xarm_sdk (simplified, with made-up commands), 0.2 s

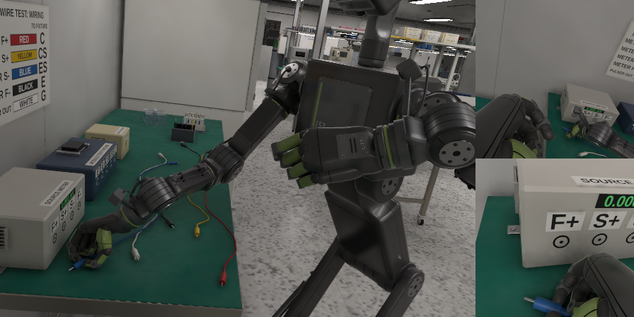R 657 -122 -5, 41 24 -88, 50 -86 0, 0, tips 18 35 105, 19 58 106, 6 44 71, -10 41 63, -21 39 56. L 420 204 334, -11 -81 -58, -98 19 -8, 14, tips 17 -27 107, 18 -67 108, 6 -44 74, -10 -40 66, -21 -39 60. Base. Camera 831 623 512, -56 -77 -31, -83 55 13
right.set_servo_cartesian([656.7, -121.9, -4.8, -179.7, -28.5, 30.2])
right.set_gripper_position(3)
right.move_thumb(18.3, 35.3, 104.9)
right.move_index(18.7, 57.7, 106.3)
right.move_middle(6.5, 43.6, 70.9)
right.move_ring(-9.9, 40.6, 62.6)
right.move_little(-20.7, 38.9, 56.4)
left.set_servo_cartesian([419.7, 204.5, 334.3, -172.1, -54.1, -107.6])
left.set_gripper_position(122)
left.move_thumb(17.3, -26.6, 106.7)
left.move_index(17.7, -67.4, 107.6)
left.move_middle(6.2, -43.5, 73.9)
left.move_ring(-9.9, -40.3, 65.9)
left.move_little(-21.4, -39.2, 59.9)
base.move(0.0, 0.0, 0.0)

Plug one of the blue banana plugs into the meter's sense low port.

right.set_servo_cartesian([655.3, -121.6, 0.1, -178.1, -28.8, 28.2])
right.set_gripper_position(5)
right.move_thumb(18.1, 43.1, 102.0)
right.move_index(19.5, 50.1, 103.4)
right.move_middle(6.5, 43.6, 68.7)
right.move_ring(-9.9, 40.7, 60.3)
right.move_little(-20.3, 39.5, 54.3)
left.set_servo_cartesian([419.7, 204.5, 334.2, -172.1, -54.1, -107.6])
left.set_gripper_position(123)
left.move_index(17.7, -67.5, 107.7)
left.move_middle(6.1, -43.5, 74.0)
left.move_ring(-9.9, -40.4, 66.0)
left.move_little(-21.1, -39.2, 60.0)
